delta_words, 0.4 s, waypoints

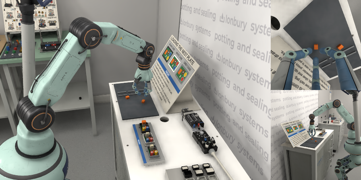R 41 773 1197, -1 100 -1, -59 0 81, 25, tips 0 -20 146, 17 11 147, -18 10 147. Base. Camera 845, 0 53 85, 100 0 0

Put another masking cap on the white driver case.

R right 1 down 9 away 6 tipaway 0 close 1t500501500i499500500m500500500 B500500500
